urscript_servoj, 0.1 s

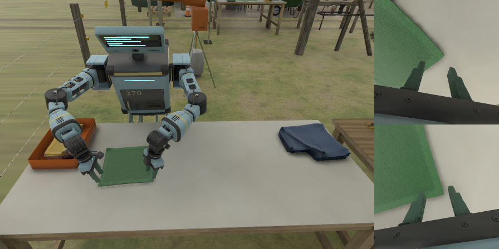R joints 116 29 -105 66 110 -66 -57, 627 -176 63, 1 28 -96, 100 -2 1, 45. L joints 111 16 -95 61 97 -73 -13, 622 70 64, 1 -21 -98, 84 53 -11, 45. Torso joints 413. Base. Camera 1429 187 931, -81 6 -58, 6 100 1
servoj([2.0168, 0.5097, -1.8333, 1.1578, 1.9167, -1.1490, -1.0007]) # right
rq_move(151) # right
servoj([1.9329, 0.2728, -1.6618, 1.0731, 1.6963, -1.2700, -0.2236]) # left
rq_move(150) # left
set_torso([0.413])
set_base([0.000, 0.000, 0.0000])

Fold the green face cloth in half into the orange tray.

servoj([2.0873, 0.5374, -1.8764, 1.2749, 1.9106, -1.1558, -0.9101]) # right
rq_move(145) # right
servoj([1.9591, 0.3021, -1.6579, 1.1766, 1.6902, -1.2813, -0.2711]) # left
set_base([0.000, 0.000, 0.0001])
